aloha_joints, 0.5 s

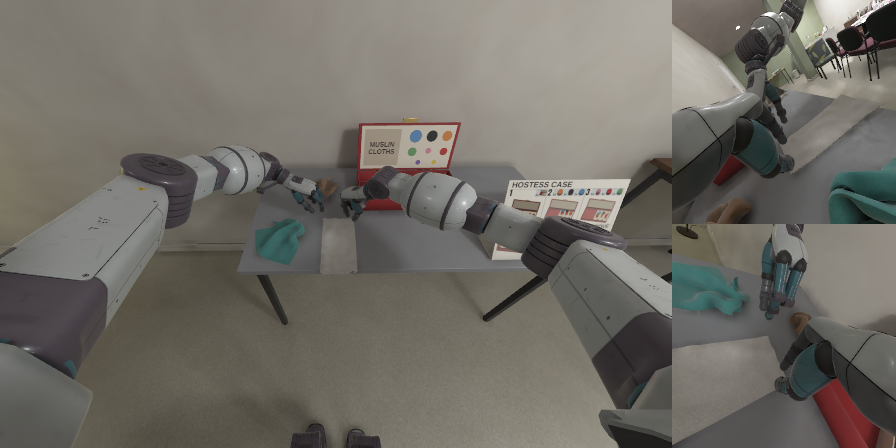R joints 71 35 -78 83 61 -45 8, 769 -62 74, 1 -1 -100, 74 67 0, 5, tips 22 40 153, 24 75 155, 8 55 93. L joints 88 20 -118 38 -7 73 66, 788 81 92, -8 -37 -92, 21 90 -38, 11, tips 22 -36 154, 23 -81 155, 9 -54 93. Torso joints 554. Base. Head 0 48. Camera 125 0 733, 67 0 -74, 0 -100 0
[1.537, 0.343, -2.058, 0.666, -0.123, 1.273, 1.152, 0.10, 0.022, -0.036, 0.154, 0.023, -0.081, 0.155, 0.009, -0.054, 0.093, 1.240, 0.603, -1.368, 1.456, 1.064, -0.793, 0.148, 0.04, 0.022, 0.040, 0.153, 0.024, 0.075, 0.155, 0.008, 0.055, 0.093, 0.554, 0.000, 0.000, 0.000, 0.000, 0.837]

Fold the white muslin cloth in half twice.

[1.555, 0.375, -2.058, 0.732, -0.121, 1.233, 1.169, 0.13, 0.022, -0.033, 0.154, 0.023, -0.083, 0.155, 0.009, -0.054, 0.093, 1.248, 0.618, -1.375, 1.485, 1.047, -0.791, 0.192, 0.11, 0.022, 0.033, 0.153, 0.023, 0.083, 0.155, 0.008, 0.055, 0.093, 0.553, 0.000, 0.000, 0.000, 0.002, 0.836]
